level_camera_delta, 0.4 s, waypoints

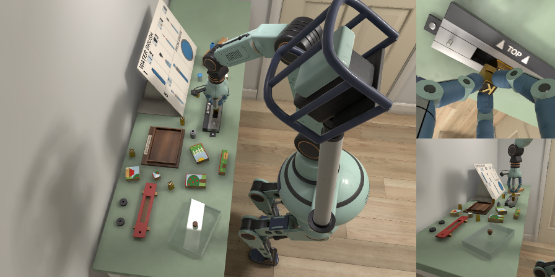R 30 1151 961, 1 100 4, 9 -4 100, 12, tips 0 -11 146, 15 8 146, -12 7 147. Base. Camera 1243, 0 82 57, 100 0 0

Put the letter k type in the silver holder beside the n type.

R498521496498505498488t500506497i488495494m513495494
